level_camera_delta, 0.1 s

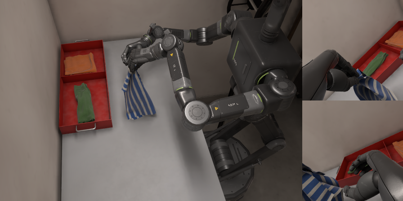R -95 1032 1058, -9 31 -95, -99 -8 6, 36, tips 15 21 124, 21 73 125, 4 73 125, -12 74 122, -27 75 110. L -70 919 909, -30 95 2, 95 31 -9, 0, tips 15 -40 125, 22 -52 126, 4 -47 124, -13 -47 121, -28 -49 109. Base. Camera 1234, 0 79 62, 100 0 0

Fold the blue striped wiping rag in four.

R500500500500500500501t500500500i500500500r500500500l500500500 L499499500500500503500t506457474i496526487m501510494r500500500l500500500 B500500500
